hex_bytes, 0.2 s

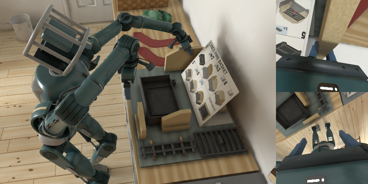R -39 782 745, 0 100 0, -13 0 -99, 110. L 320 1066 1308, 51 86 7, -13 -1 99, 25. Base. Camera 1225, -1 74 67, 100 1 0

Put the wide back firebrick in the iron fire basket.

80080080080080080000076A7DC6A67D57FB7C5FFF800800800
